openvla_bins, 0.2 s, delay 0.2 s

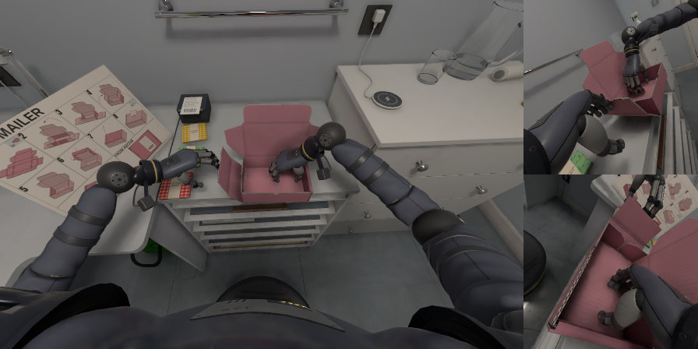R 86 16 667, 7 55 83, -99 -5 12, 50, tips 15 14 124, 21 78 125, 4 80 125, -13 79 122, -28 82 109. L -162 2 588, 42 33 84, -67 74 5, 60, tips 15 -9 124, 21 -85 126, 4 -84 125, -12 -85 121, -28 -87 109. Base. Camera 1355, 0 -57 -82

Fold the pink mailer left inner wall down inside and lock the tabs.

128 128 128 128 128 128 129 128 128 128 128 128 128 128 128 128 128 128 128 128 128 128 157 123 129 131 142 151 160 128 128 128 129 128 127 128 128 128 128 128 128 128 128 128 128 128 128
